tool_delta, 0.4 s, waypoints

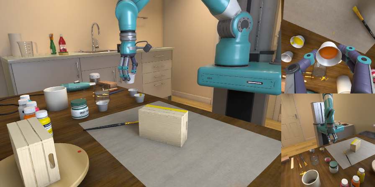R -45 124 693, -1 100 1, -44 0 -90, 37, tips 0 -26 122, 10 25 123, -10 26 123. Camera 994, -1 27 96, 100 3 0

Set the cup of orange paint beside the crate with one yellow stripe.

R617581497500501552485t500505499i500496499m500495499
